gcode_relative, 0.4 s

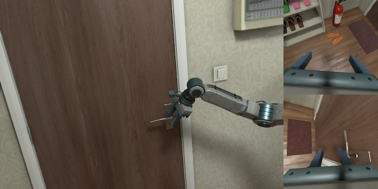R 600 -735 1066, 44 -42 -79, 0 -88 47, 44. L 709 246 824, 52 -25 -82, -49 -87 -4, 110. Camera 902 318 1568, -15 -94 -32, -97 20 -12

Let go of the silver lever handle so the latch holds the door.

T1 G91 G1 X-3.5 Y12.8 Z1.3
T2 G91 G1 X0.0 Y-0.1 Z0.0
